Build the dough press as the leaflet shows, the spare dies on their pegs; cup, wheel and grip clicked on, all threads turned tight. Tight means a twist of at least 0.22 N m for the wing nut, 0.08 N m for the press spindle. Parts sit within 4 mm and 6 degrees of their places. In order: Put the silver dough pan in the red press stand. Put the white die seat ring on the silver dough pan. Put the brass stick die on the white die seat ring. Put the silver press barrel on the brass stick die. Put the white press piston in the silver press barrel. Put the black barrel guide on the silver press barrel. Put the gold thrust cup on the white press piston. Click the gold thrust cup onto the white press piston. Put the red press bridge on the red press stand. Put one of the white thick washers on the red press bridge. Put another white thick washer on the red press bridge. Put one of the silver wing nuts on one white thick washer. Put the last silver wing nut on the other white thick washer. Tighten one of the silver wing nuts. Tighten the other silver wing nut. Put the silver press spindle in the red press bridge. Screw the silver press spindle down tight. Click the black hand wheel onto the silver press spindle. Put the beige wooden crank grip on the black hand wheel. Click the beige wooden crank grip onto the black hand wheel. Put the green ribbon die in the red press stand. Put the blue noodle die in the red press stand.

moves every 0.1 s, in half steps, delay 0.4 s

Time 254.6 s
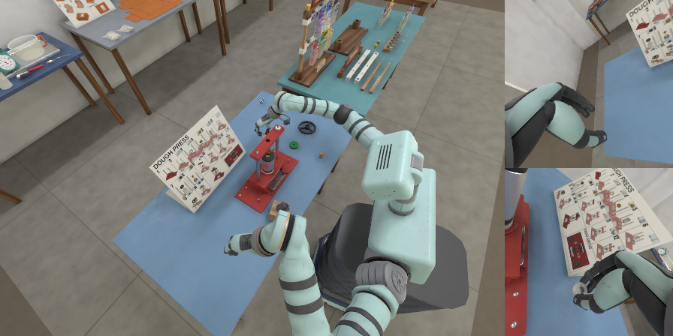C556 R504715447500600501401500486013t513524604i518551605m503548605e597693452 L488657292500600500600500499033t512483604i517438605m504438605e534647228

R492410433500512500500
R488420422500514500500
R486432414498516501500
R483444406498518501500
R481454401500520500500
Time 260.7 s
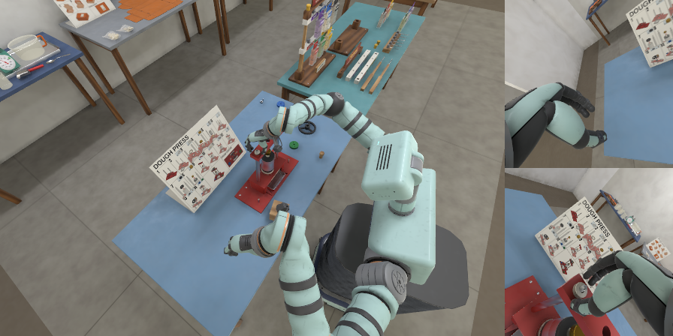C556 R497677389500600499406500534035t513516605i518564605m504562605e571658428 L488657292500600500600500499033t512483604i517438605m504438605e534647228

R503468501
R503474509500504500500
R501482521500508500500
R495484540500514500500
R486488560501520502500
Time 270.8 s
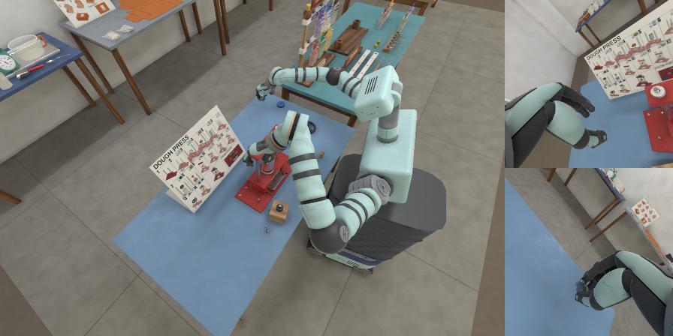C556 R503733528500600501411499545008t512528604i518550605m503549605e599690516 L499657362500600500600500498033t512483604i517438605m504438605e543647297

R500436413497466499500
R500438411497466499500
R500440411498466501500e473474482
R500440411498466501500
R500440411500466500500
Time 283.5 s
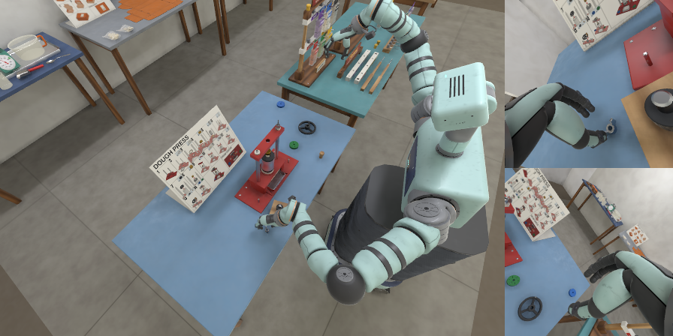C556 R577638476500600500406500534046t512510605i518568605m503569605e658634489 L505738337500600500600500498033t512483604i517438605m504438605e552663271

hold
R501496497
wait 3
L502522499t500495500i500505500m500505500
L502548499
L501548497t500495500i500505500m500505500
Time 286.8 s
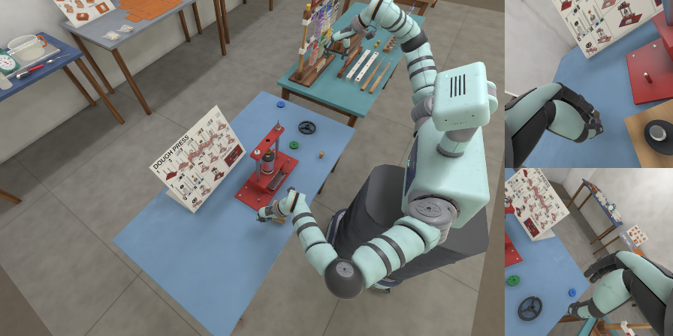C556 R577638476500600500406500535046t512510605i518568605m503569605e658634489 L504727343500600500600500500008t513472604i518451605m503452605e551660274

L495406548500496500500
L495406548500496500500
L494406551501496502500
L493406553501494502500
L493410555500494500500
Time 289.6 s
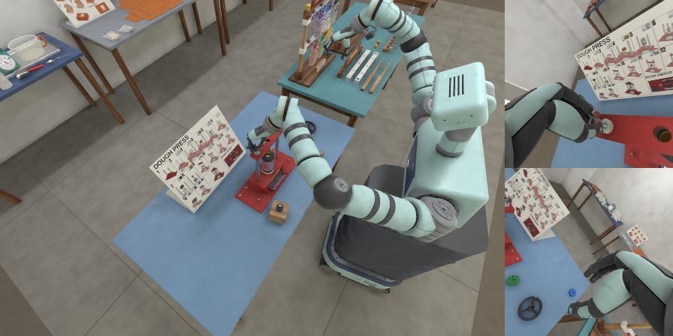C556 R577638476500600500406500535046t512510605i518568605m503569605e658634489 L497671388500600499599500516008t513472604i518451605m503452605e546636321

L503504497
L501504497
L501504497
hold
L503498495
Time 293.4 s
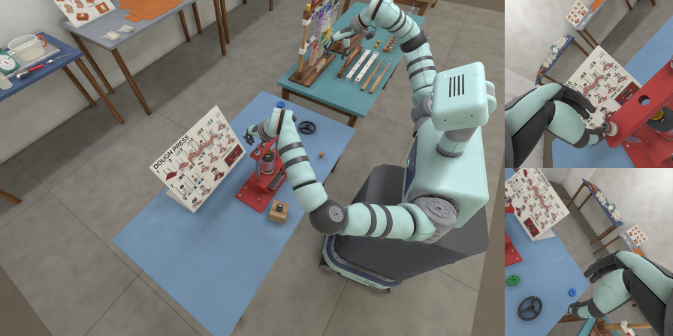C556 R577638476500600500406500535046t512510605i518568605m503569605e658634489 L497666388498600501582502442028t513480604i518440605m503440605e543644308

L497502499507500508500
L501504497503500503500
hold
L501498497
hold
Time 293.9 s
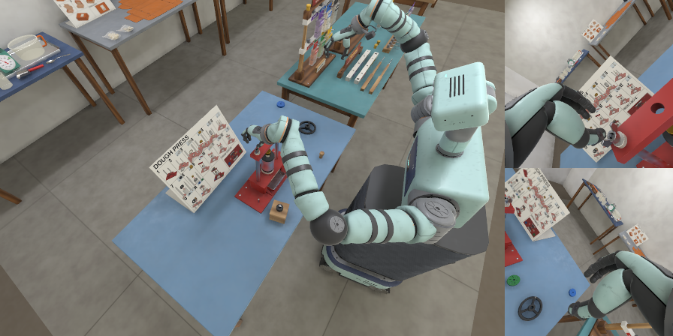C556 R577638476500600500406500535046t512510605i518568605m503569605e658634489 L494666389483598512580521443028t513480604i518440605m503440605e543646302

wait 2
Lt512495501i500491501m500496502
Lt532480495i502474498m500481503
Lt542463482i503455488m500453497
Lt532450468i504451477m501440483
Lt504448462i503467481m501452478
Lt492465473i501486490
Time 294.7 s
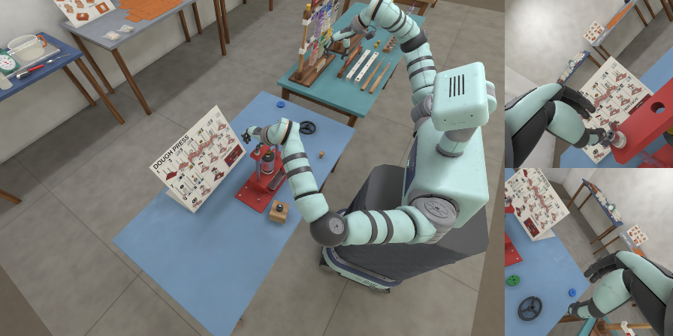C556 R577638476500600500406500535046t512510605i518568605m503569605e658634489 L494667389482598513580522444028t515480604i518438606m503440605e543647301

Lt490483488i501495495m500494494
Lt494497499i497506506m500506505
Lt496510507i493531519m499539518
Lt490523510i493560522m500576504
Lt481534506i496568512m502579472
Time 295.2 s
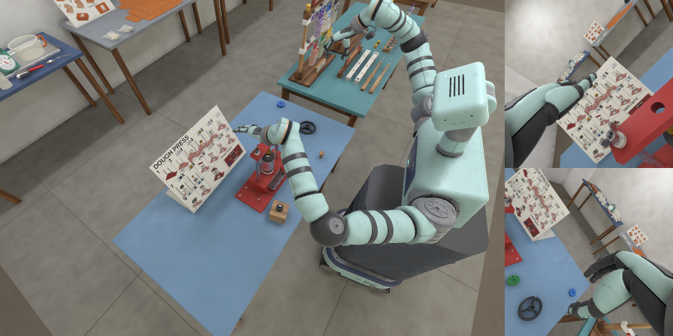C556 R577638476500600500406500535046t512510605i518568605m503569605e658634489 L494667389482598513580522444028t554420567i522384586m504375589e543647301

Lt474536497i499547502m502551457
Lt480526494i500522497
Lt487516495i499505499
Lt495506498i500503499
L501498497t498502499i500504499
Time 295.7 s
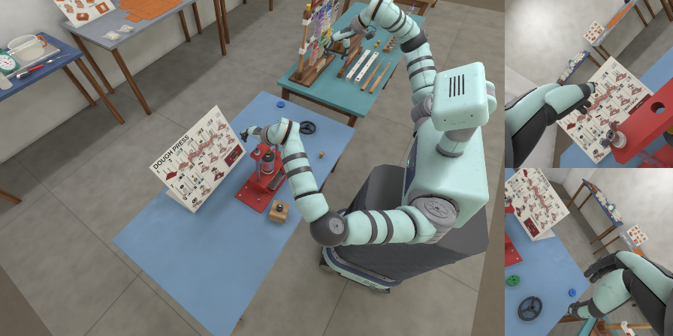C556 R577638476500600500406500535046t512510605i518568605m503569605e658634489 L494667389482598513580522444000t539434574i514435608m503446596e543647301

L501508496t498502499i500502499
L501518496501498502500i500502499
L501522496
L501522497i500499500
L506512504i500499500
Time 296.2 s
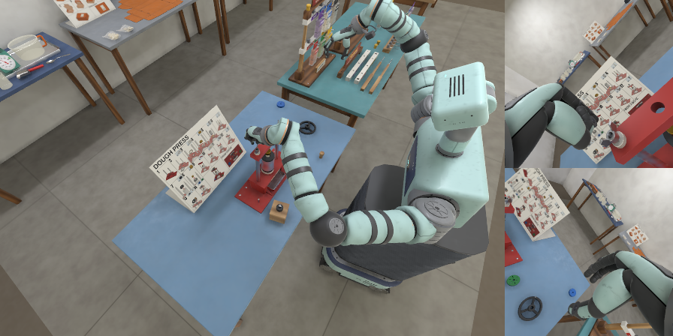C556 R577638476500600500406500535046t512510605i518568605m503569605e658634489 L494667389482598513580522444000t520461568i514458605m505463563e543647301

L514502510i500499500
L525496511
L531496504i500499500
L533496493
L531496479
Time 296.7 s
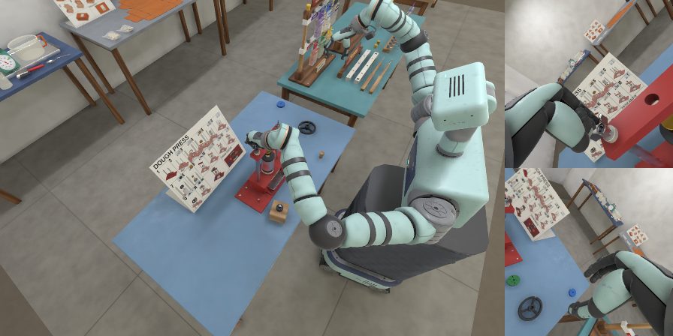C556 R577638476500600500406500535046t512510605i518568605m503569605e658634489 L494672389481597513580523444000t518463567i515461604m505463563e543650301

L519496468
L502496463i500499500
L485498467i500499500
L471500476
L465500491i499499500
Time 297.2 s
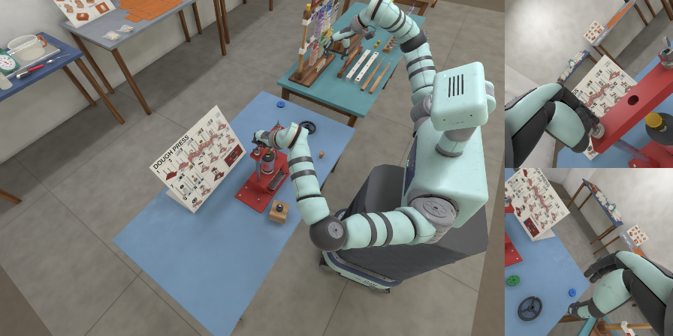C556 R577638476500600500406500535046t512510605i518568605m503569605e658634489 L501672389481597513580523444000t518463567i515461604m505463563e543649298

L468498506
L478498522
L489498531i499496501
L505496532i499495502
L520496529i499495502
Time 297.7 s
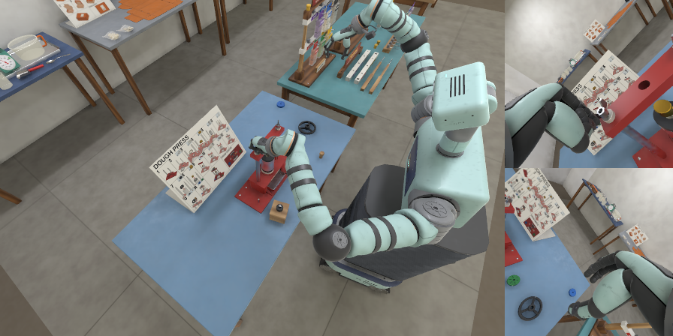C556 R577638476500600500406500535046t512510605i518568605m503569605e658634489 L496673383482597513580523444000t518463567i515463603m505463563e544650294

L534498518i499495502
L539498504i499496501
L535496486
L526496472
L512498466
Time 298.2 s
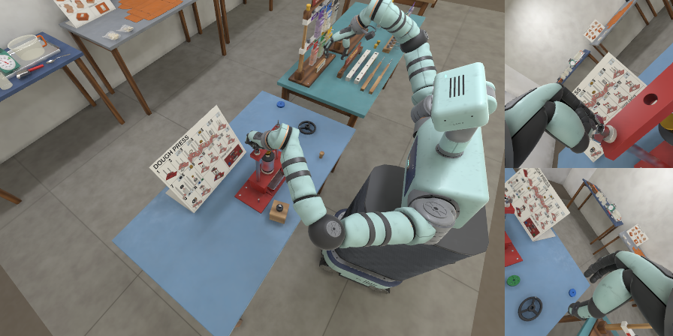C556 R577638475500600500406500534046t512510605i518568605m503569605e658634489 L494673390482597513580523444000t518463567i514460605m505463563e543650301

L494498464i500501499
L480496471i500502499
L468496481i500501499
L465498495
L470500510i499498501
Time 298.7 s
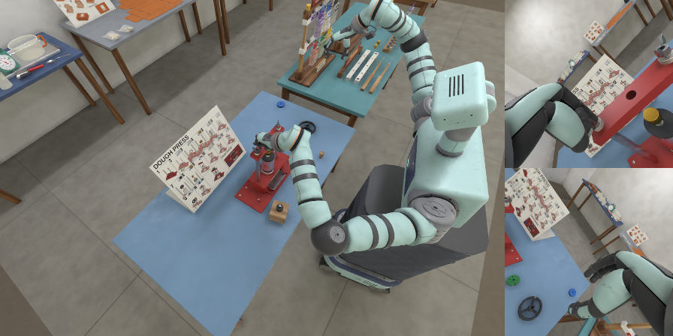C556 R577638476500600500406500535046t512510605i518568605m503569605e658634489 L501673387481597513580523444000t518463567i514455606m505463563e544650295

L481500525498500501500i499495501
L494498532
L512498530i499495501
L525496525i499496501
L529496511
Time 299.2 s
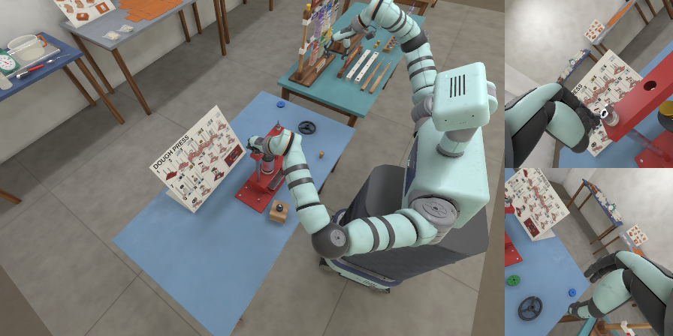C556 R577638475500600500406500534046t512510605i518568605m503569605e658634489 L494673384482597513580523444000t517463567i515463603m505463563e544651296

L525496500
L516496497i500501500
Li500502500e501494502
hold
hold
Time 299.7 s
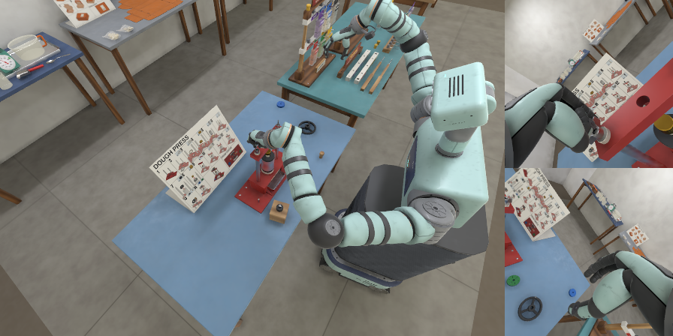C556 R577638476500600500406500534046t512510605i518568605m503569605e658634489 L496673391481597512580522444000t518463567i514456605m505463563e543650301

L509496497
L516496492i500504499
L520498483i500505499
L518498473
L506496466i501507498
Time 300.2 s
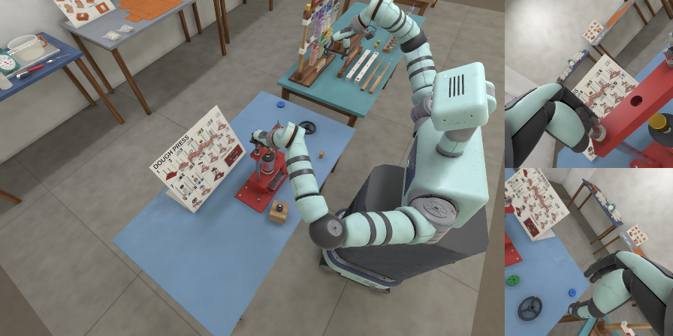C556 R577638476500600500406500535046t512510605i518568605m503569605e658634489 L498673391481597513580522444000t518463567i514454606m505463563e543649300

L488496464i501508498
L474498473i501509497
L465498484i501506498
L467498503
L474500517i500501499
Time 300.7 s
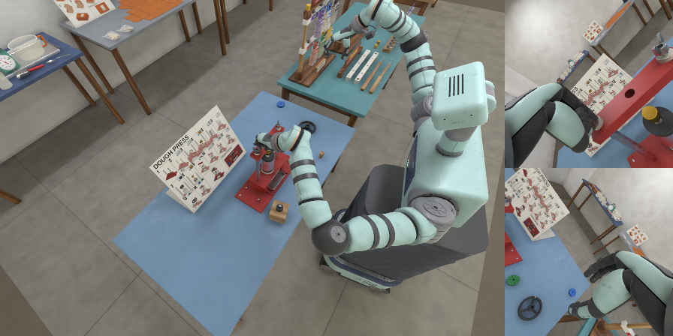C556 R578638476500600500406500535046t512510605i518568605m503569605e658634489 L501673386481597513580523444000t518463567i514456606m505463563e544649295

L488500527i500501500
L500498532
L514498529i499495502
L527500523
L536500513i499493503
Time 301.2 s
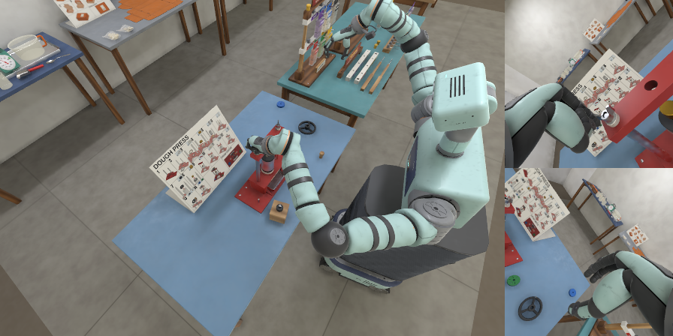C556 R577638475500600500406500534046t512510605i518568605m503569605e658634489 L494673385482597513580522444000t517463567i516467602m505463563e544650297

L540500505i498493503
L533502491
L523498473
L507496464i500503499
L492496463
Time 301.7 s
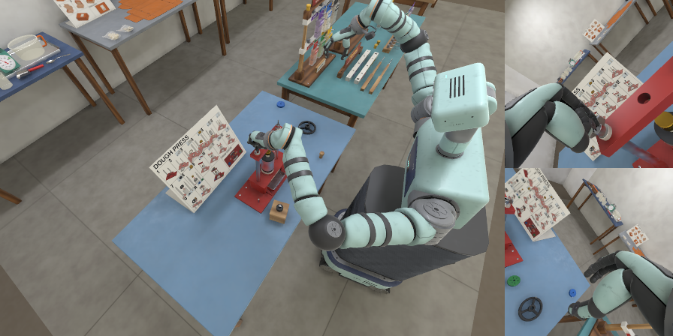C556 R577637475500600500406500534046t512510605i518568605m503569605e658634489 L497673390481597513580523444000t518463567i514460605m505463563e543650300

L478496472i500504499
L468498486
L466500501
L474500515
L486498526
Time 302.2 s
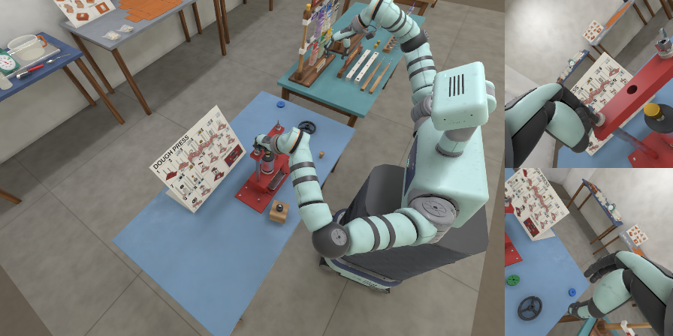C556 R578638476500600500406500535046t512510605i518568605m503569605e658634489 L501673385481597513580523444000t518463567i514459605m505463563e544650294

L498498530
L506496525i499496501
L512496517i499496501
L515496508
L520496504i499497501
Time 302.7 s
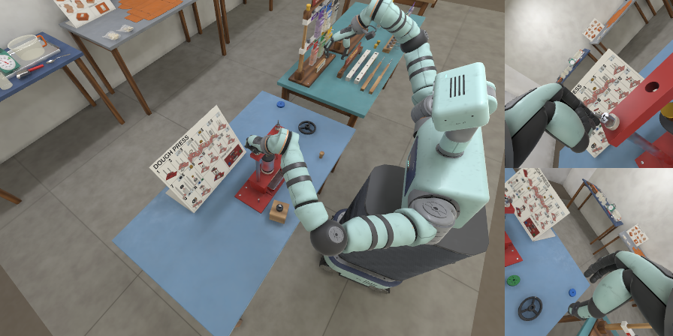C556 R577638475500600500406500534046t512510605i518568605m503569605e658634489 L493674386482598513580522444000t518463567i515463604m505463563e543651298

L522496501
L523496499i499498500
L527496497i500501500
L528496497i500502499
L529496492i501507498
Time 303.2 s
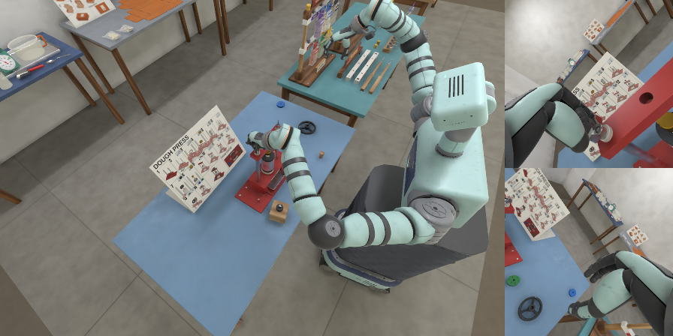C556 R577638475500600500406500534046t512510605i518568605m503569605e658634489 L495674390481597512580522444000t518463567i514459605m505463563e543651301

L528494490i502512497
L523494494i503518496
Li503521495
Li504524494
Li504526493
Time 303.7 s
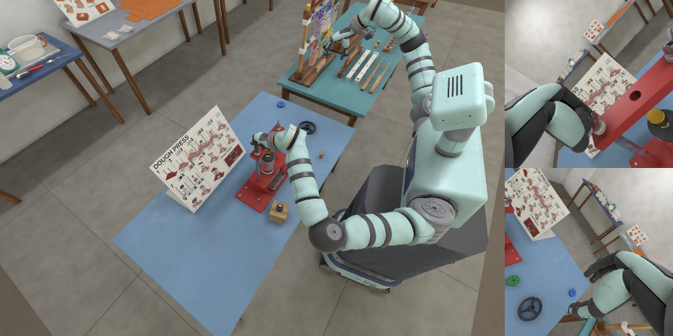C556 R577638476500600500406500535046t512510605i518568605m503569605e658634489 L499674388481597512580523445000t518463567i512445608m505463563e543650298

Li504527493
L505494503i505529492
L491492505i505530491
L489484506i505528490
L495476504i504523491
L503470501i504519491
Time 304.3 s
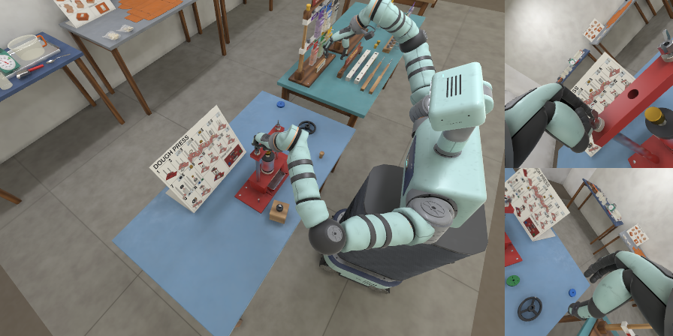C556 R577638476500600500406500535046t512510605i518568605m503569605e659634489 L500674388481597512580522445000t518463567i512443608m505463563e544649297

L504472501i503513493
L504480505500502500500i500498501
L506486513500504500500i498491504
L515484526500506500500i498491504e499488523
L528478545500508500500
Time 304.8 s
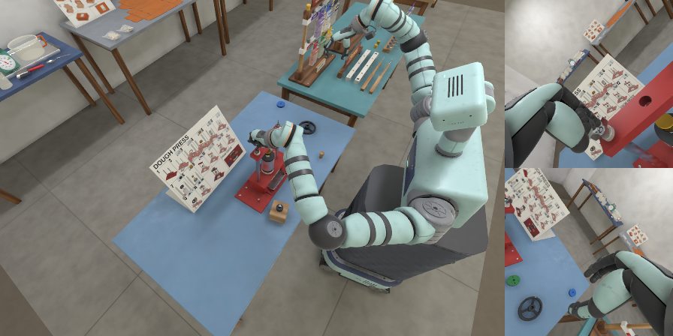C556 R577637475500600500406500534046t512510605i518568605m503569605e659634489 L497670389482597512580522444000t517463567i516468601m505463563e543649300

L541478566501510502500i499497501
L550484580503512501500
L553496581502512499500
L551504576500512500500
L541508558500510500500i500499500
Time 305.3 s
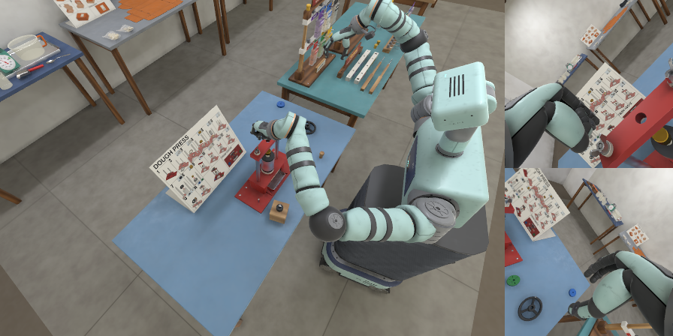C556 R577638476500600500406500535046t512510605i518568605m503569605e658634489 L500665396482598513577522440000t518463567i515461604m505463563e543645306

L530508538502508499500
L517506520
L506504504
L501502497i500499500
hold
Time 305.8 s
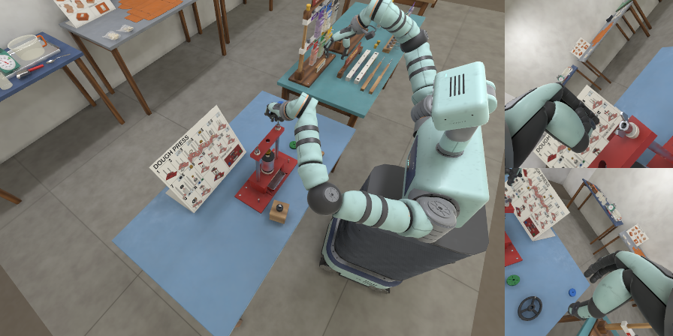C556 R577638476500600500406500535046t512510605i518568605m503569605e658634489 L513665417484598515570522432000t518463567i515461604m505463563e544645322

Li500499500
Li499498501
L503498495
L502508493501502502500i500499501
L499518490i500499500
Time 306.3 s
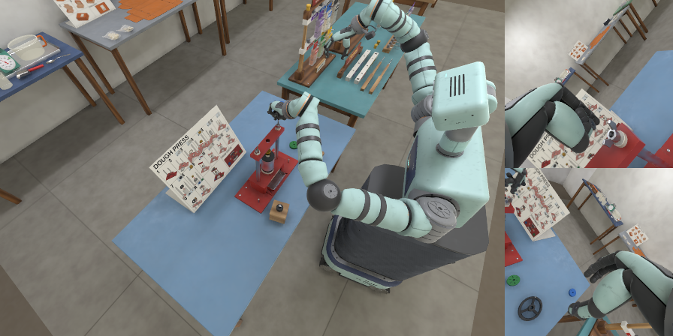C556 R577638476500600500406500535046t512510605i518568605m503569605e658634489 L515667420484597516569522431000t517463567i515462604m505463563e544646324

L499522490i500499500
L501520496
L506510504
L512502511
L521498512
L528496507
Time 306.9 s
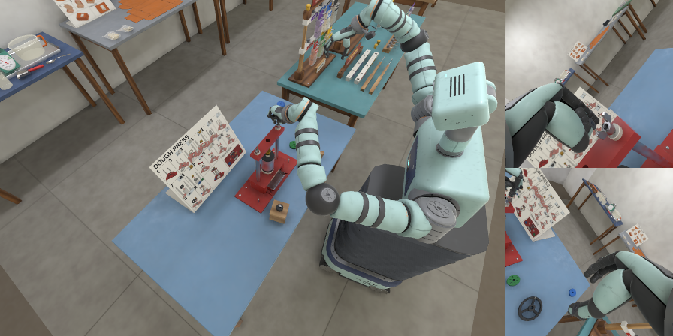C556 R577638476500600500406500535046t512510605i518568605m503569605e658634489 L515671419484597516569523431000t518463567i515461604m505463563e543648322

L532496495i499497501
L530496483i499498501
L523496473
L512496466i501504499
L495498466
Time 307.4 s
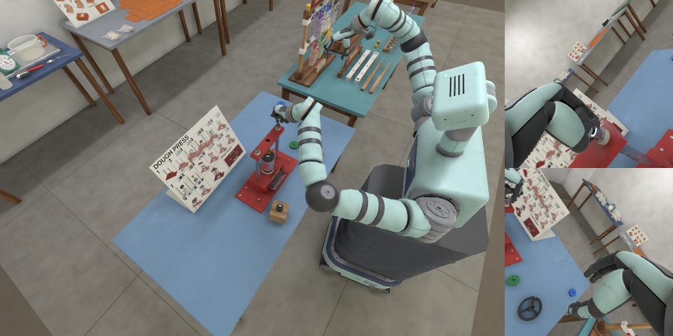C556 R577638476500600500406500534046t512510605i518568605m503569605e658634489 L519673422484597516569523431000t518463567i514457605m505463563e543648324

L479498469i501507498
L468498479i501508497
L464498493i500506498
L469498508i500501500
L478498522i499499501
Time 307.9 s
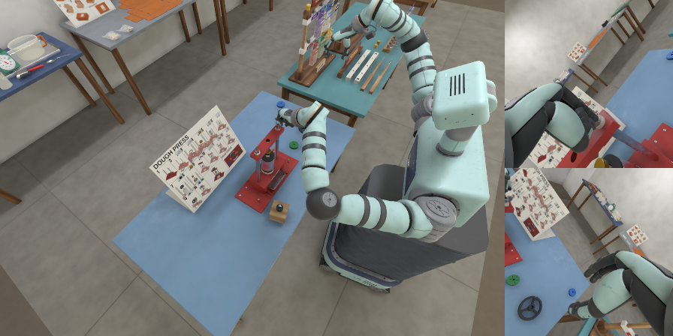C556 R578638476500600500406500535046t512510605i518568605m503569605e658634489 L522672416484597517568523431000t518463567i514456606m505463563e543648318

L493498530
L506498530i499498501
L521498525
L533500516i499497501e504490518
L537498502i499498501
